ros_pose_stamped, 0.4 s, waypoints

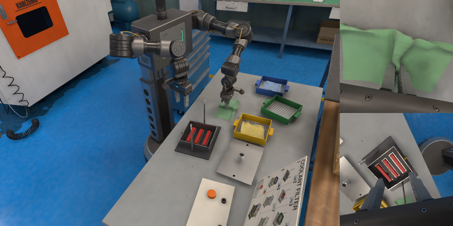R 481 -300 292, 0 0 -100, -100 2 0, 50. L 492 94 18, 0 0 -100, 28 -96 0, 8. Base. Camera 1186 -976 1041, -59 49 -64, 69 71 -9
right_pose: {position: {x: 0.4810, y: -0.3003, z: 0.2921}, orientation: {x: -0.699, y: 0.715, z: -0.002, w: 0.001}}
right_gripper: {position: 0.0502}
left_pose: {position: {x: 0.4922, y: 0.0938, z: 0.0176}, orientation: {x: 0.990, y: 0.142, z: 0.001, w: 0.000}}
left_gripper: {position: 0.0079}
base: {forward: 0.0000, left: 0.0000, turn_left: 0.000}

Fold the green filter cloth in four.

right_pose: {position: {x: 0.4810, y: -0.3002, z: 0.2922}, orientation: {x: -0.699, y: 0.715, z: -0.002, w: 0.001}}
left_pose: {position: {x: 0.4923, y: 0.0941, z: 0.0406}, orientation: {x: 0.990, y: 0.143, z: 0.000, w: 0.001}}
left_gripper: {position: 0.0065}
